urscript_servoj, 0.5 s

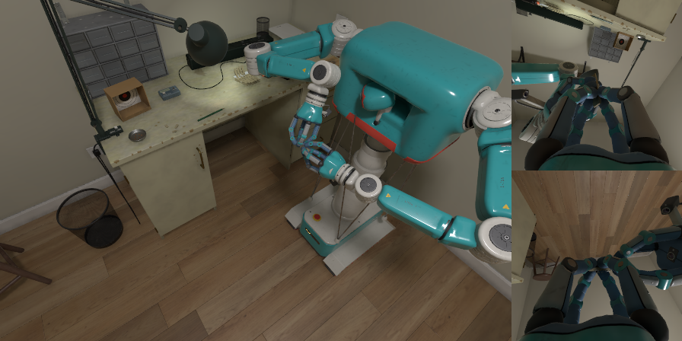R joints 78 38 -58 128 60 -97 51, 416 -57 937, 48 18 -86, 57 68 46, 6, tips 0 -9 122, 10 0 123, 0 10 123, -10 0 122. L joints 57 50 -68 115 2 6 35, 415 -20 934, 16 -99 -3, 49 11 -87, 9, tips 0 11 122, 8 0 123, 0 -12 124, -8 0 124. Torso joints 359. Camera 881 372 1540, -37 -52 -77, -82 57 1
servoj([1.3679, 0.6640, -1.0057, 2.2260, 1.0419, -1.6994, 0.8915]) # right
rq_move(243) # right
set_thumb([0.000, -0.009, 0.122]) # right
set_index([0.010, 0.000, 0.123]) # right
set_middle([0.000, 0.010, 0.123]) # right
set_ring([-0.010, 0.000, 0.122]) # right
servoj([0.9862, 0.8654, -1.1934, 2.0151, 0.0272, 0.1026, 0.6066]) # left
rq_move(236) # left
set_thumb([0.000, 0.011, 0.122]) # left
set_index([0.008, 0.000, 0.123]) # left
set_middle([0.000, -0.012, 0.124]) # left
set_ring([-0.008, 0.000, 0.124]) # left
set_torso([0.359])

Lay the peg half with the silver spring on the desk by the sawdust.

servoj([1.3676, 0.6644, -1.0044, 2.2277, 1.0426, -1.6993, 0.8921]) # right
rq_move(255) # right
set_thumb([0.000, 0.001, 0.116]) # right
set_index([-0.007, 0.000, 0.113]) # right
set_middle([0.000, -0.007, 0.113]) # right
set_ring([0.006, 0.000, 0.113]) # right
servoj([0.9871, 0.8650, -1.1942, 2.0148, 0.0273, 0.1013, 0.6069]) # left
rq_move(171) # left
set_thumb([0.000, 0.027, 0.123]) # left
set_index([0.027, 0.000, 0.123]) # left
set_middle([0.000, -0.028, 0.123]) # left
set_ring([-0.028, 0.000, 0.123]) # left
